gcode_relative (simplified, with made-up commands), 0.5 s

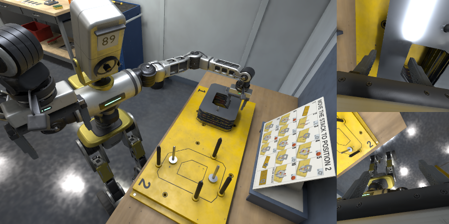R 332 -229 465, 0 0 -100, 0 -100 0, 110. L 373 594 103, 0 2 -100, -93 -36 0, 72. Base. Camera 675 -241 814, -50 50 -70, 68 73 4

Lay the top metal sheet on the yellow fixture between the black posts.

T2 G91 G1 X0.1 Y0.1 Z-1.3 A0.0 B0.0 C0.0 S39.6
